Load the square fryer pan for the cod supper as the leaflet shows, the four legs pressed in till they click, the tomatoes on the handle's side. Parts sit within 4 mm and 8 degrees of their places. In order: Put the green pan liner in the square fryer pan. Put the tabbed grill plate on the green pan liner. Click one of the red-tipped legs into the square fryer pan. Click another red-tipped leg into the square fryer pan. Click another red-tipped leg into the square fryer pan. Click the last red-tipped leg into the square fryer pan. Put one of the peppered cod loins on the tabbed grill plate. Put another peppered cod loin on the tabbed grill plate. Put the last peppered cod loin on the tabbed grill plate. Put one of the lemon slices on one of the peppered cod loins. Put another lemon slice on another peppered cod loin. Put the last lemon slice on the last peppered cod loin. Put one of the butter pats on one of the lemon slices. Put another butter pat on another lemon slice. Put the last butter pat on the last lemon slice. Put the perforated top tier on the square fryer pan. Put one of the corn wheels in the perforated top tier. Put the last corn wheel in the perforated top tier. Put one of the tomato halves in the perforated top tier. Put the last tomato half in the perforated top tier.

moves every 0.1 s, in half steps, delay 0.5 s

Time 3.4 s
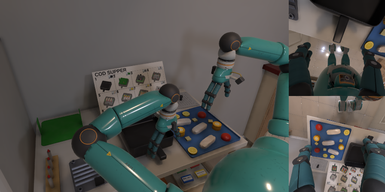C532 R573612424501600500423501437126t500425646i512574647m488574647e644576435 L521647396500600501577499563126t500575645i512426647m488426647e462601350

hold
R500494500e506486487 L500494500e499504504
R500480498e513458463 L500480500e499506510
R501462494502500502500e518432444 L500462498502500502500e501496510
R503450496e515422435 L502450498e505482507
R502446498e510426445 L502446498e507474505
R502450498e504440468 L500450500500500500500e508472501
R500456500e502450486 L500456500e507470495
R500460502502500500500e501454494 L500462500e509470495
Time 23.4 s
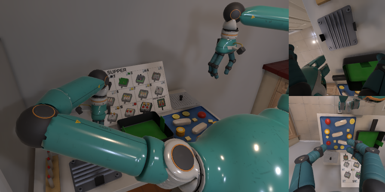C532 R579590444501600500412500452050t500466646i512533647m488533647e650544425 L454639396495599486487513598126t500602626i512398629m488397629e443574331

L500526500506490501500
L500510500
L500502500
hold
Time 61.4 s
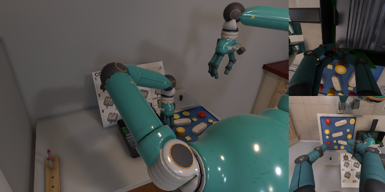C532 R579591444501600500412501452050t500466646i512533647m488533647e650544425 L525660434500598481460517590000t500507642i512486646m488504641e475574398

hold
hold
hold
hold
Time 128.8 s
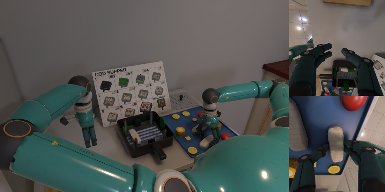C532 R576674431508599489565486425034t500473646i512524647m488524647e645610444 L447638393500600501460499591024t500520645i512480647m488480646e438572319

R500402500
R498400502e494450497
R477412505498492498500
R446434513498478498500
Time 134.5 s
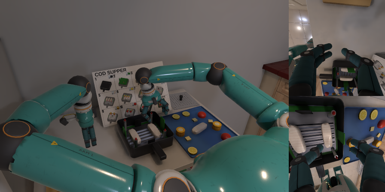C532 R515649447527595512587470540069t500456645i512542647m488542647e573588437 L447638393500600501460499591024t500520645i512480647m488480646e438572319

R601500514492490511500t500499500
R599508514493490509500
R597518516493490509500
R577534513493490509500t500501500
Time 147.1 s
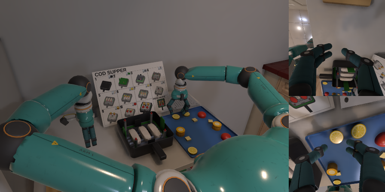C532 R546667479499600499598501518048t500467645i512532646m488531647e613599450 L447638393500600501460499591024t500520645i512480647m488480646e438572319

R500514500
R500530502
R500534502500502498500
R500528500
R500514500502500500500
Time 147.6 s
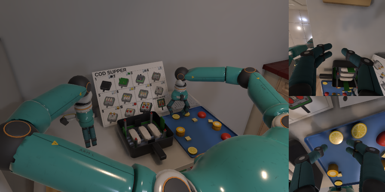C532 R546668479499600499598501517048t500467645i512532646m488531647e613599450 L447638393500600501460499591024t500520645i512480647m488480646e438572319

hold
hold
hold
Rt500504500i500496500m500496500
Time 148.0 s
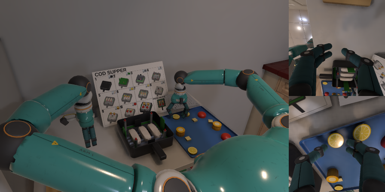C532 R546673480500600499599500517048t500467645i512532646m488531647e613602450 L447638393500600501460499591024t500520645i512480647m488480646e438572319

Rt500505500i500495500m500495500
Rt500505500m500495500
Rt500505500i500496500m500495500
Rt500505500i500496500m500496500
Rt500503499i500498499m500498499
Rt500505498i500496499m500497499
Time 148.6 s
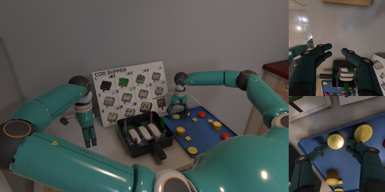C532 R546674480500600500599500517046t500468645i512531646m488531647e613602450 L447638393500600501460499591024t500520645i512480647m488480646e438572319

R500502500
R502502500t500505499i500494499m500497500
R511502495
R519502491
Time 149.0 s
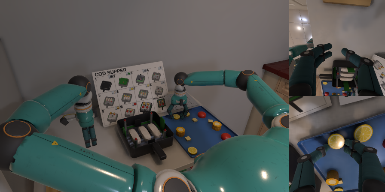C532 R546674480500600500599500517036t500473646i512527647m488525647e613602450 L447638393500600501460499591024t500520645i512480647m488480646e438572319

R526502489498500500500i500494499
R523502491
R513502496
Ri500494499
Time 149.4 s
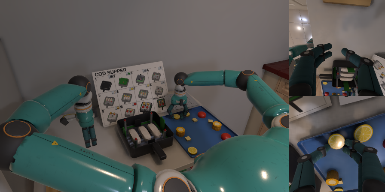C532 R546675480500600500599500517033t500475645i512527646m488522646e613602450 L447638393500600501460499591024t500520645i512480647m488480646e438572319

hold
hold
Rt500502500i500497500
Rt500501500i500500501
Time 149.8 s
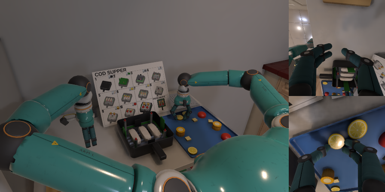C532 R551675477500600499599500517032t500475645i512527646m488521646e618602450 L447638393500600501460499591024t500520645i512480647m488480646e438572319

Rt500499500i500502500m500502500
Rt500497500i500503500m500503500
Rt500496500i500504500m500505500
Rt500492500i500507500m500510500
Rt500494500i500509500m500509500
Ri500509500m500507500
Ri500507500
hold
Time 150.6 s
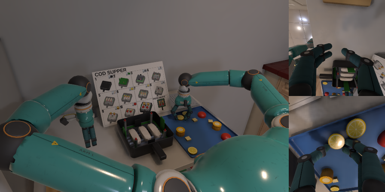C532 R551675477500600499599500517035t500473645i512528647m488522646e618602450 L447638393500600501460499591024t500520645i512480647m488480646e438572319

R500494500
R500484500
R500476500i500497500
R500478500i500495500
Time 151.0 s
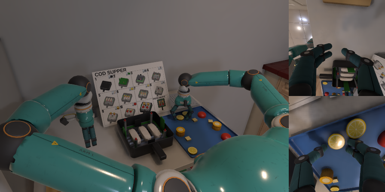C532 R551675477500600499599500517050t500466645i512535646m488531646e618602450 L447638393500600501460499591024t500520645i512480647m488480646e438572319

R500486500i500495500
Ri500496500
R500498500
hold
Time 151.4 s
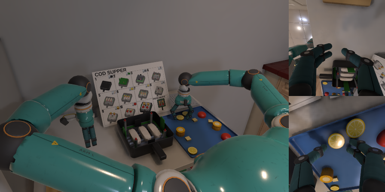C532 R551673477500600499599500517053t500466645i512539646m488533646e618601450 L447638393500600501460499591024t500520645i512480647m488480646e438572319

hold
Rt500498501i500502501m500503501
Rt500488503i500512503m500513503
Rt500474503i500526503m500522503
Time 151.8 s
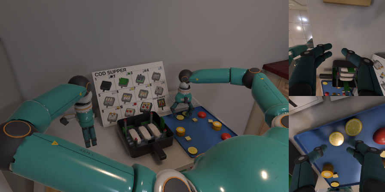C532 R551670477500600499599500517050t500466645i512534646m488533646e619600450 L447638393500600501460499591024t500520645i512480647m488480646e438572319

Rt500465500i500530500m500533500
Rt500474498i500528497m500530497
Rt500486497i500518497
Rt500491497
Rt500494498
Rt500497499m500501500
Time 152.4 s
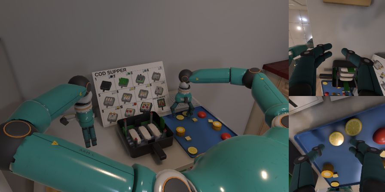C532 R551670477500600499599500517074t500454648i512545650m488544649e619600450 L447638393500600501460499591024t500520645i512480647m488480646e438572319

hold
R500498500t500510501i500491500m500490501
R500496500t500513501i500488500m500487501e500490498
R500490502t500512500i500489500m500488500
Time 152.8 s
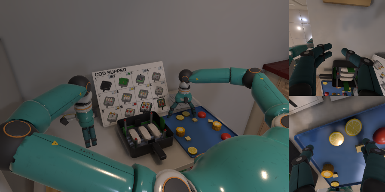C532 R551670477500600499599500517126t500428646i512574647m488573646e619600450 L447638393500600501460499591024t500520645i512480647m488480646e438572319

R499486504500504500500t500508499i500490499m500490499
R497488506500510500500t500506499i500490499m500490499
R495492507500516500500t500505500i500490500m500489500
R495498509500520500500t500506500i500488500m500488500
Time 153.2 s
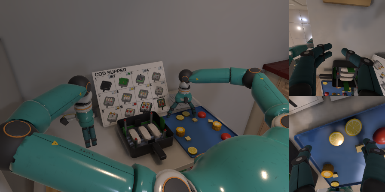C532 R551670477500600499599500517126t500427646i512572647m488572647e619600450 L447638393500600501460499591024t500520645i512480647m488480646e438572319

R495500509500522500500t500507500i500488497m500488496
R497504508500522500500t500508500i500488493m500488491
R497508506500522500500t500509500i500487486m500487485
R497510504500524500500t500509497i500490487m500493490
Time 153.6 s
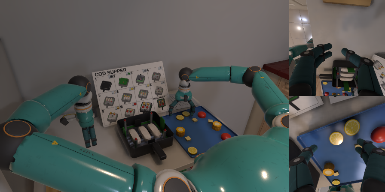C532 R551667478500600499599500513099t500440646i512556647m488556647e618598449 L447638393500600501460499591024t500520645i512480647m488480646e438572319

R498512502502524500500t500509493i500497493m500497493
R500512502502524500500t500509490i500498496m500499497
R502512500500522500500t500509488
R500510500500520500500t500504494i500499499m500499499
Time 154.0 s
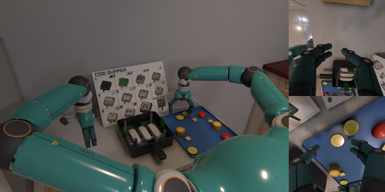C532 R550667480500600499600500497076t500448646i512541644m488540643e617598449 L447638393500600501460499591024t500520645i512480647m488480646e438572319

R500508500500514500500t500502496
R500506500500510500500t500502497
R500504500500508500500t500502500i500499500m500499500
R500502500t500502501i500497499m500497499
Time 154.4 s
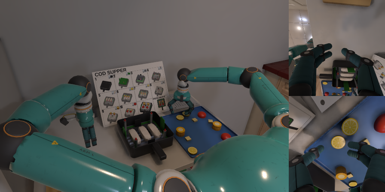C532 R550670481500600500598500479055t500460639i512533632m488532631e616599450 L447638393500600501460499591024t500520645i512480647m488480646e438572319

Rt500501499i500500499m500500501
Ri500501500m500501500
hold
hold
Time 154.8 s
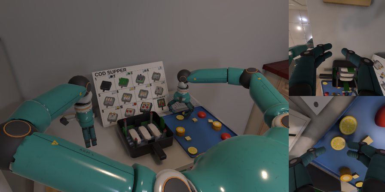C532 R550671481500600500595500468049t500465632i512531631m488531630e616600450 L447638393500600501460499591024t500520645i512480647m488480646e438572319

hold
R506516499
R512532498
R510534497
R506526499
R506516499
R506506497
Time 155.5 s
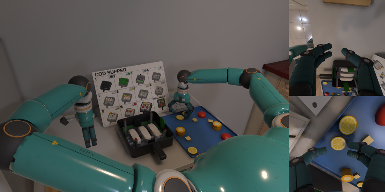C532 R550672481500600500594500466047t500468630i512531630m488531630e616600450 L447638393500600501460499591024t500520645i512480647m488480646e438572319

hold
hold
hold
hold
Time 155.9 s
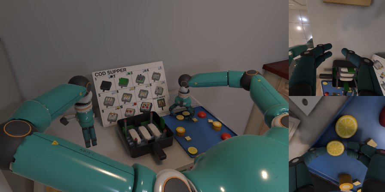C532 R552678480500600500594500466047t500468630i512531630m488532630e617603450 L447638393500600501460499591024t500520645i512480647m488480646e438572319

hold
Rt500504500i500495500m500495500
hold
Rt500505500i500495500m500495500
Rt500505500i500495500m500495500
Rt500500499i500499500m500499500
Rt500501498i500498499m500499499
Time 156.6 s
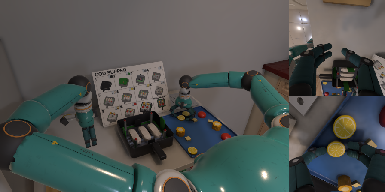C532 R553679480500600500594500466047t500468630i512531630m488531630e618603450 L447638393500600501460499591024t500520645i512480647m488480646e438572319

Rt500503498i500498499m500498499
hold
R500492500t500504499i500497499m500497499
R500476500
R500466500m500496499
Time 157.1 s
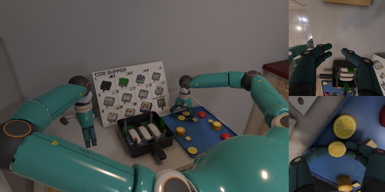C532 R553679480500600500594500466038t500471630i512526631m488527631e618603450 L447638393500600501460499591024t500520645i512480647m488480646e438572319

R500468500
R500480500i500497499
R500492500
hold
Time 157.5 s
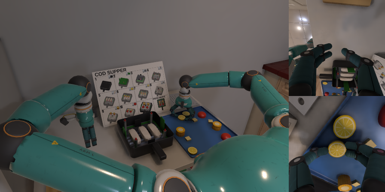C532 R553678480500600500594500466037t500472629i512526630m488526630e618603450 L447638393500600501460499591024t500520645i512480647m488480646e438572319

hold
hold
R500482502
R500460500
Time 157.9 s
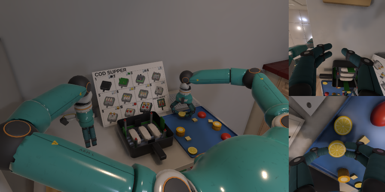C532 R552672480500600500594500466036t500472629i512526630m488526630e619600449 L447638393500600501460499591024t500520645i512480647m488480646e438572319

R493434495
R480420487e487456494
R458426472
R437446459
R424468449
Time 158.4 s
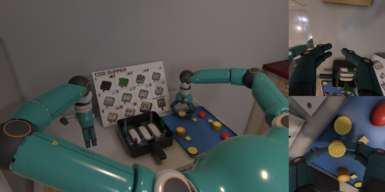C532 R552671480500600500594500466036t500472629i512526630m488526630e619599449 L447638393500600501460499591024t500520645i512480647m488480646e438572319

R419486446500502498500
R419498444
R417500444
R417500444
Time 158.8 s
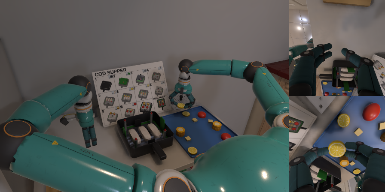C532 R549657478499600500594501466036t500472629i512526630m488526630e616591448 L447638393500600501460499591024t500520645i512480647m488480646e438572319

R417502444
R417502444
R417500444
R417500444
